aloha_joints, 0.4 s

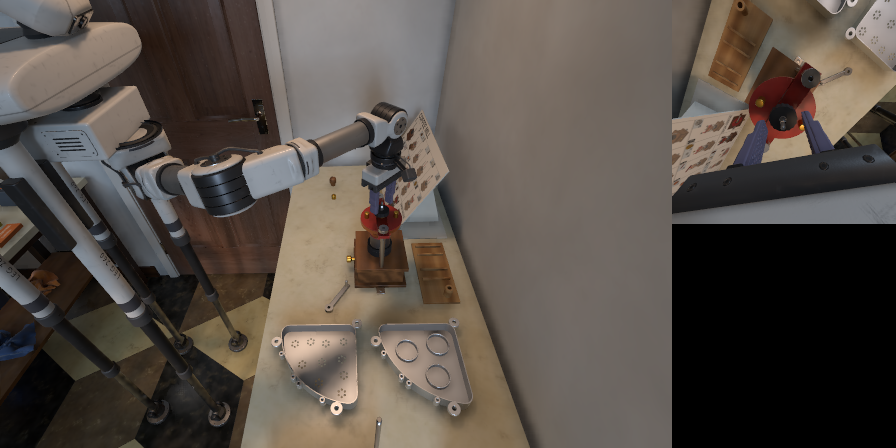R joints 44 107 -92 85 -72 90 86, 803 -4 254, -2 0 -100, -70 -71 1, 49. Torso joints 667. Base. Camera 720 -667 786, -4 74 -67, 100 1 -5
[0.767, 1.870, -1.613, 1.491, -1.259, 1.569, 1.495, 0.44, 0.667, 0.000, 0.000, 0.000]

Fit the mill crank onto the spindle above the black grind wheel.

[0.862, 1.898, -1.525, 1.560, -1.241, 1.633, 1.151, 0.27, 0.667, 0.000, 0.000, 0.000]
